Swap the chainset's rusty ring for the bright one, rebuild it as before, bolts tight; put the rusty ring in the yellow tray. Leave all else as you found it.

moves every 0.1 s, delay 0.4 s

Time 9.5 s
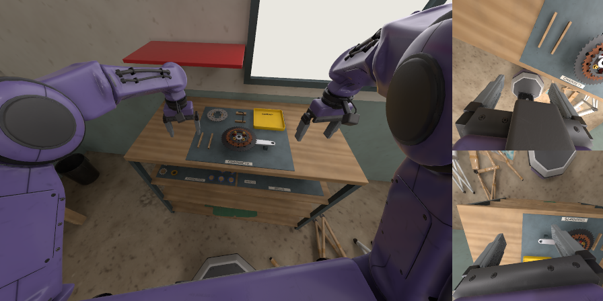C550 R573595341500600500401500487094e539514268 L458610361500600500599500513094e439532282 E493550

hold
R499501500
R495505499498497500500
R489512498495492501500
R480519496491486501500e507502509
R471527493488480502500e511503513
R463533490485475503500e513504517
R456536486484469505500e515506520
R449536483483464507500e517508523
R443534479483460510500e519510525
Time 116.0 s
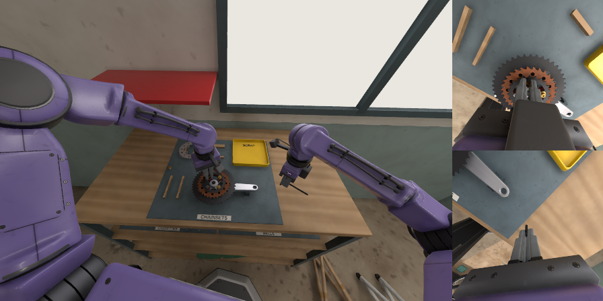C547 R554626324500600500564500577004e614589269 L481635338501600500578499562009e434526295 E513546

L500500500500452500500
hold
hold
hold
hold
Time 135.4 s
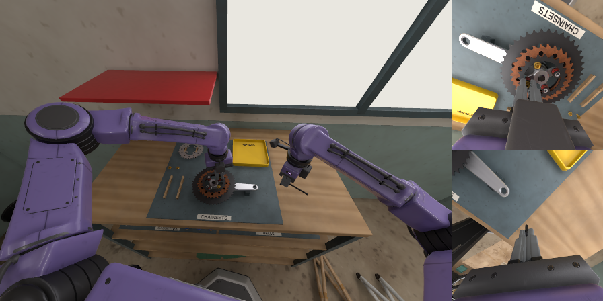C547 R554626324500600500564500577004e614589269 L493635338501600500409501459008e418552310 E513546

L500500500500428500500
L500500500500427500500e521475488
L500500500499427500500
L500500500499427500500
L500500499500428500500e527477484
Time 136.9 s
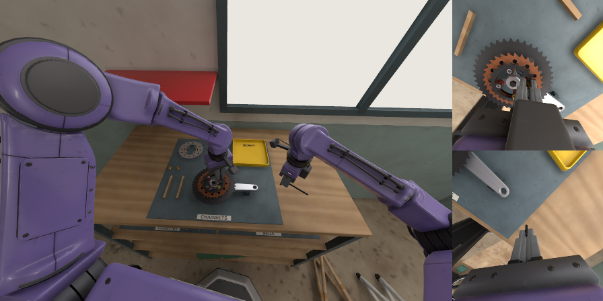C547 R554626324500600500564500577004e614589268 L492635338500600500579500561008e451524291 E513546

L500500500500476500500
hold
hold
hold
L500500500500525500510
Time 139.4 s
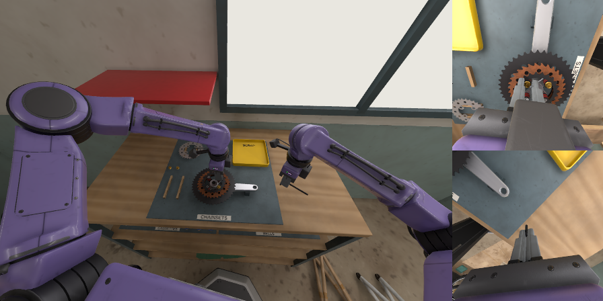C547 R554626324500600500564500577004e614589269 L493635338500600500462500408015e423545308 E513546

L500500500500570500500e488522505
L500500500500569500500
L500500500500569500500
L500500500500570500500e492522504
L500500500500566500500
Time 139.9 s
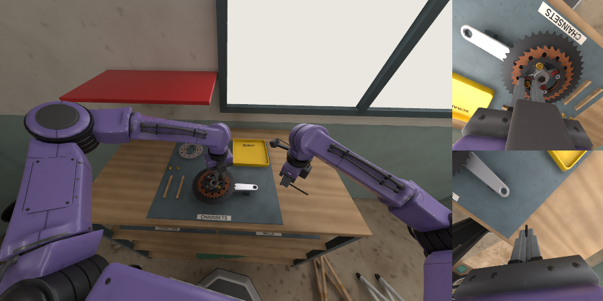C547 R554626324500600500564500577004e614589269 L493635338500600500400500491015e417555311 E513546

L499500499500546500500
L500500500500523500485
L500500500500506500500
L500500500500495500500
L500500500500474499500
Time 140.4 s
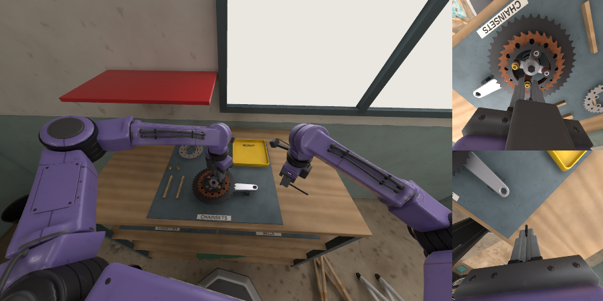C547 R554626324500600500564500577004e614589268 L492635338500600500438500578015e414563313 E513546

L500500500500452500500e503488498
L500500500500436500500
L500500500500430500500
L500500500500428500500e508478495
L500500500500427500500
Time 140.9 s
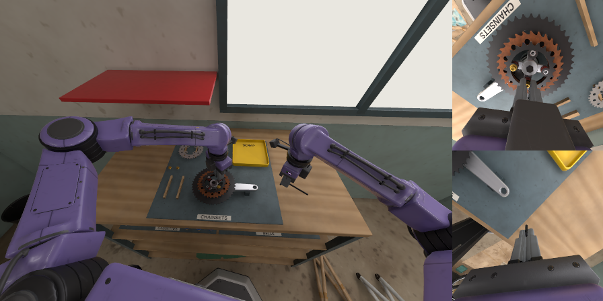C547 R554626324500600500564500577004e614589269 L492635338500600500423500564009e415561312 E513546

L500500500500427500500e510480495
L500500500500427500500
L500500500500428500500
L499500500500428500500e515476492
L499500500500427500500
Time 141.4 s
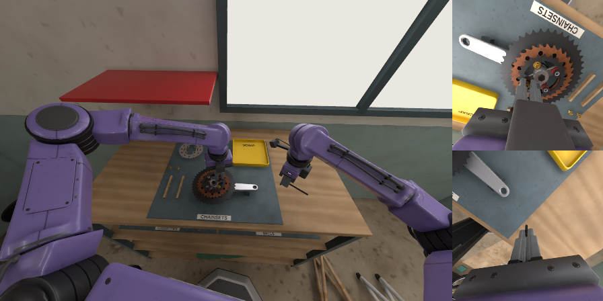C547 R554626324500600500564500577004e614589269 L493635338500600500409500460009e418552310 E513546

L499500500500427500500e518477490
L499500500500427500500
L499500500499428500500
L499500500500428500500e525476486
L499500499499428500500
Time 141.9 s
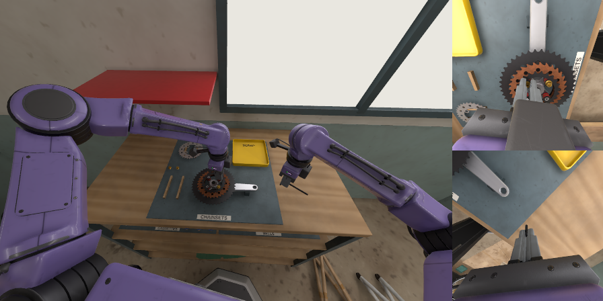C547 R554626324500600500564500577004e614589269 L492635338500600500497500400009e425541306 E513546

L499500499500427500500
L500500499499427501500e531480483
L500500499499427501500
L500500499500428500500
L500500499500428500500e533487481
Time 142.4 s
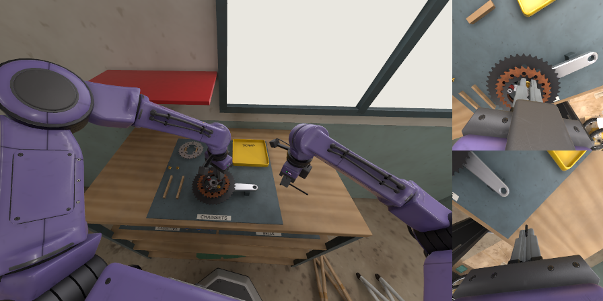C547 R554626324500600500564500577004e614589268 L492635338501600500589499454009e436530300 E513546

L500500499500428501500
L500500499500428501500
L500500499500428500500e533494481
L500500499500428500500
L500500499500432500500
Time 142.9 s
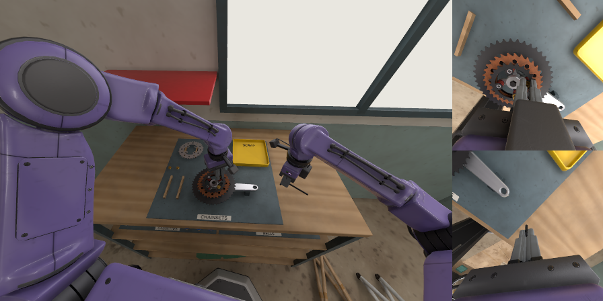C547 R554626324500600500564500577004e614589269 L492635338500600500580500561009e451523292 E513546

L500500500500453500500
L500500500500476501500
hold
hold
hold
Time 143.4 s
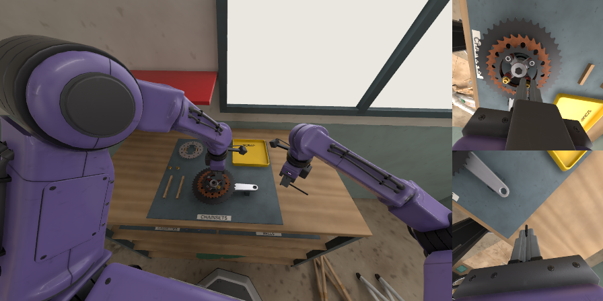C547 R554626324500600500564500577004e614589269 L492635338501600500489500599009e464522284 E513546

L500500500500525500510e486499508
L500500500500549500507
L500500500500566500500
L499500500500570500500
L500500500500571500500e466506519
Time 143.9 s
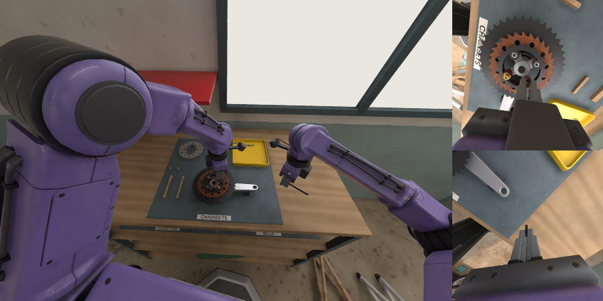C547 R554626324500600500564500577004e614589269 L492635338500600500489500599019e464522284 E513546

L500500500500571500500
L500500500500571500500
L500500500500570500500
L500500500500570500500e467516519
L500500500500571500500
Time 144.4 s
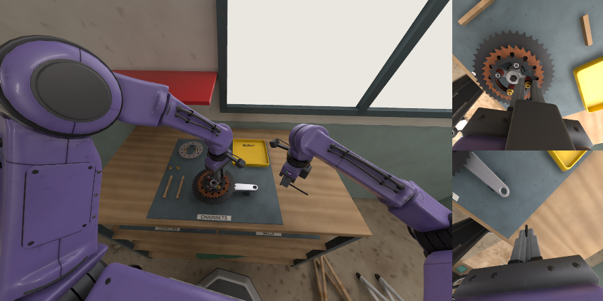C547 R554626324500600500564500577004e614589269 L492635338500600500575500566016e454523290 E513546

L500500500500571500500
L500500500500571500500e471522517
L500500500500570500500
L500500500500570500500
L500500500500570500500e477525514
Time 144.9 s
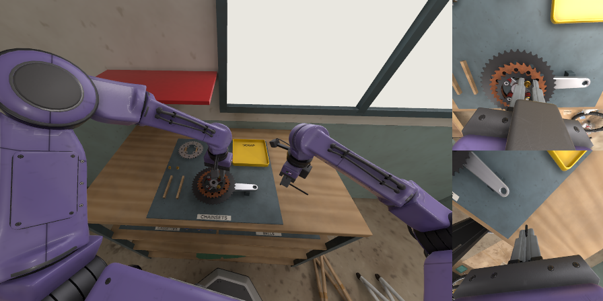C547 R554626324500600500564500577004e614589269 L492635338500600500588500453016e436530300 E513546

L500500500500571500500
L499500500500571500500
L499500500500571500500e483525510
L500500500500570500500
L500500500501570500500e486525508
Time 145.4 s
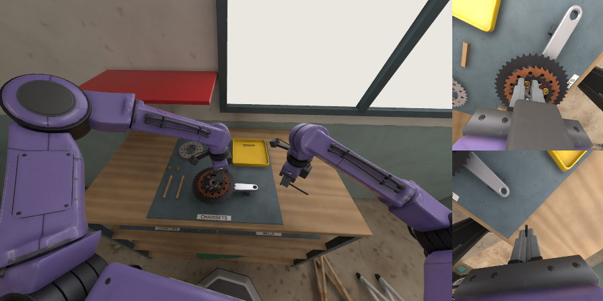C547 R554626324500600500564500577004e614589269 L493635338500600500499500400016e425541306 E513546

L500500500501571500500
L500500500500571500500
L500500500500571500500e490522505
L500500500500571500500
L500500500500571500500e492524505
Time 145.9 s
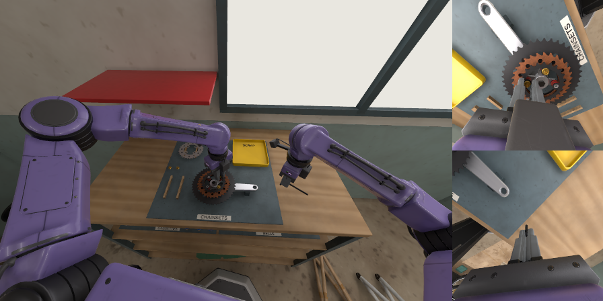C547 R554626324500600500564500577004e614589269 L492635338500600500411500455016e418552310 E513546

L500500500500567500500
L500500500500546500500
L500500499500523500484
L500500500500506500500
L500500500500495500500
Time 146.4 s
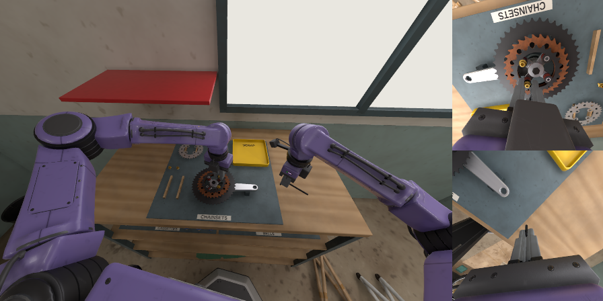C547 R554626324500600500564500577004e614589269 L492635338500600500419500558016e415561312 E513546

L500500500500474500500
L500500500500452500500e503488498
L500500500500436500500
L500500500500430500500
L500500500500428500500e508479495
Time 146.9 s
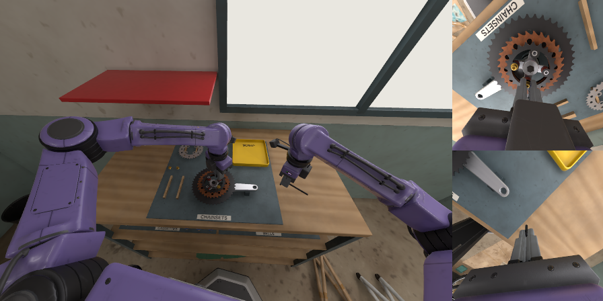C547 R554626324500600500564500577004e614589269 L493635338500600500425500566008e415562312 E513546

L500500500500427500500
L500500500500427500500
L500500500500427500500e512477493
L500500500500427500500
L500500500500428500500
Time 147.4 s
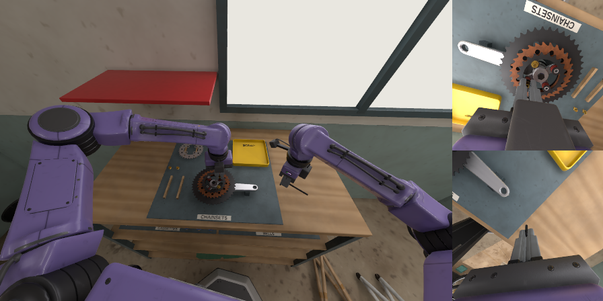C547 R554626324500600500564500577004e614589269 L493635338500600500402500479008e417555311 E513546

L500500500500428500500e516476490
L500500500500428500500
L500500500500427500500
L500500500500427500500e523476487
L500500499500427500500
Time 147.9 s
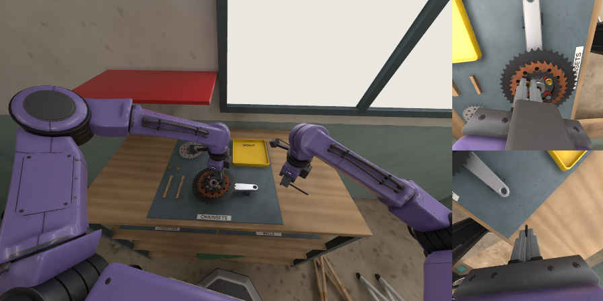C547 R554626324500600500564500577004e614589269 L493635338500600500488500401008e424542307 E513546

L500500499500428500500
L500500499500428500500e529479484
L500500499499428500500
L500500499499428500500
L500500499500428500500
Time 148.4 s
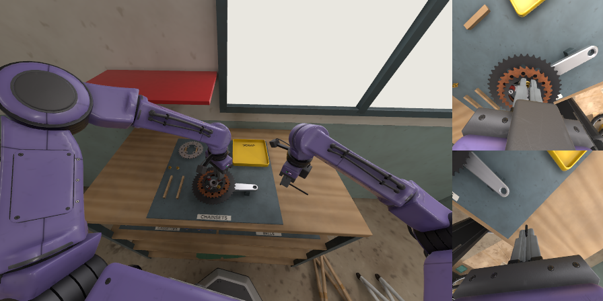C547 R554626324500600500564500577004e614589269 L493635338500600500578500437008e432533302 E513546

L500500499500427500500e533488481
L500500499500427500500
L500500499500428500500
L500500499500428500500
L500500499500428501500e532498482
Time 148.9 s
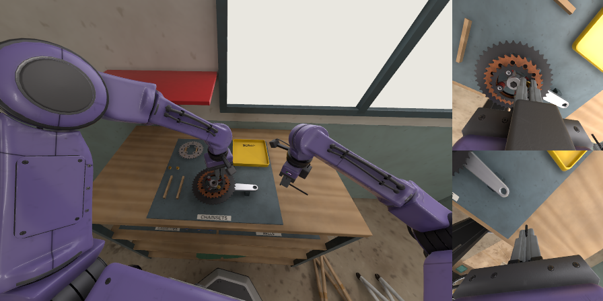C547 R554626324500600500564500577004e614589268 L493635338500600500585500553008e449524292 E513546

L500500500500432501500
L500500500500453500500
L500500500500476500500
hold
hold
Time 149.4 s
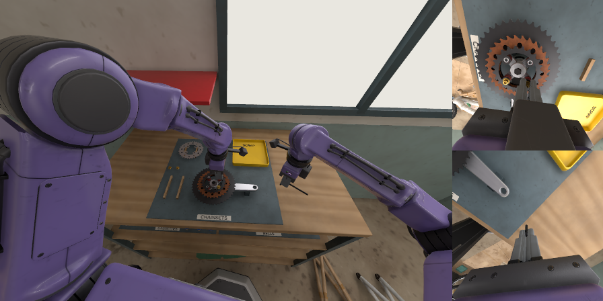C547 R554626324500600500564500577004e614589269 L492635338500600500490500600008e463522284 E513546

hold
L500500500500526500510
L500500500500551500507
L500500500500568500500
L499500500500571500500
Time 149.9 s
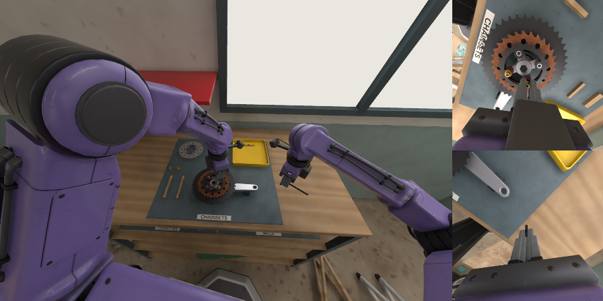C547 R554626324500600500564500577004e614589269 L492635338500600500469500595008e466522283 E513546

L500500500500572500500e465505520
L500500500500573500500
L500500500500573500500
L500500500500572500500
L500500500500572500500e466515519
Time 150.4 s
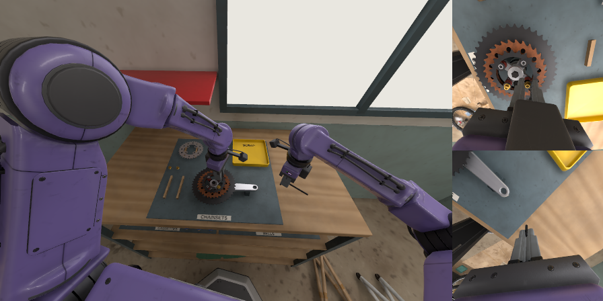C547 R554626324500600500564500577004e614589268 L492635338500600500558500581015e455523289 E513546

L500500500500572500500
L500500500500572500500
L500500500500572500500e470522518
L500500500500572500500
L500500500500572500500e473526516
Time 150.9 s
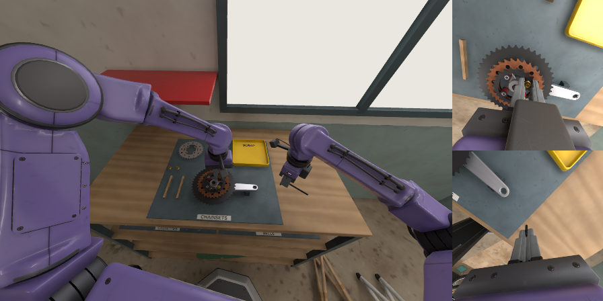C547 R554626324500600500564500577004e614589269 L492635338500600500598500482015e439528298 E513546

L500500500500572500500
L500500500500572500500
L500500500501573500500e480526511
L500500500501573500500
L500500500500572500500
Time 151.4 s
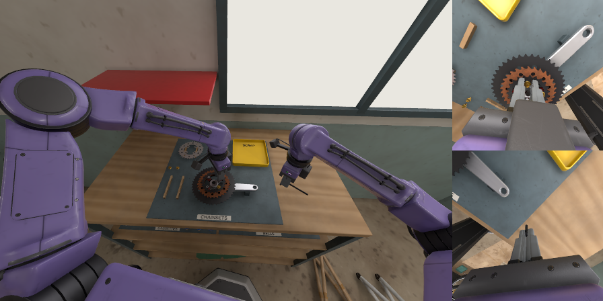C547 R554626324500600500564500577004e614589268 L493635338500600500527500404015e427539305 E513546

L499500500500572500500e486525508
L500500500500572500500
L500500499500573500500
L500500500500573500500e490523506
L500500500500569500500
